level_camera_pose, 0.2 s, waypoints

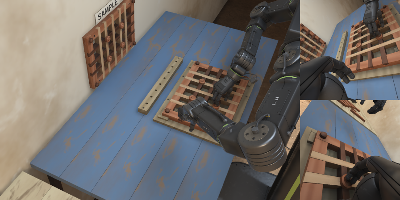R 324 1038 1036, -2 100 -1, -85 -2 -53, 38, tips 12 13 105, 19 64 105, 5 63 105, -8 34 55, -18 33 49. L 160 939 818, 0 100 0, 10 0 -99, 39, tips 12 -13 105, 20 -65 106, 5 -65 105, -9 -34 55, -18 -33 50. Base. Camera 1102, 1 71 71, 100 -1 0
R581759509498600499415498447038t500500500i500500500m500500500r500500500l500500500 L540735455500600500510500401039t500500500i500500500m500500500r500500500l500500500 B500500500

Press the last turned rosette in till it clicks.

R581756510500600500415500448040i502502501m501503501 L540735455501600500511500401039r500500499 B501501500
